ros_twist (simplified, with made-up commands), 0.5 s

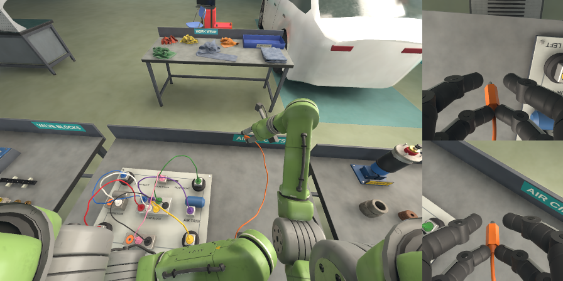R 531 -142 389, 46 30 -83, 55 -84 0, 20, tips 19 -18 147, 18 18 147, -18 9 146, -18 -10 147. L 142 -78 237, 8 0 -100, 1 100 0, 19, tips 18 18 147, 18 -17 146, -18 -6 143, -18 10 146. Base. Camera 107 2 868, 63 2 -78, 3 -100 0

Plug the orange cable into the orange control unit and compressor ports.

right_twist: {linear: {x: 0.000, y: -0.005, z: -0.001}, angular: {x: 0.00, y: 0.00, z: 0.00}}
right_gripper: {position: 0.020}
right_thumb: {thumb_x: 0.000, thumb_y: 0.000, thumb_z: 0.000}
right_index: {index_x: 0.000, index_y: 0.000, index_z: 0.000}
right_middle: {middle_x: 0.000, middle_y: 0.000, middle_z: 0.000}
right_ring: {ring_x: 0.000, ring_y: 0.000, ring_z: 0.000}
left_twist: {linear: {x: 0.000, y: -0.004, z: 0.000}, angular: {x: 0.00, y: 0.00, z: 0.00}}
left_gripper: {position: 0.019}
left_thumb: {thumb_x: 0.000, thumb_y: 0.000, thumb_z: 0.000}
left_index: {index_x: 0.000, index_y: 0.000, index_z: 0.000}
left_middle: {middle_x: 0.000, middle_y: 0.000, middle_z: 0.000}
left_ring: {ring_x: 0.000, ring_y: 0.000, ring_z: 0.000}
cmd_vel: {linear: {x: -0.001, y: 0.018}, angular: {z: 0.021}}
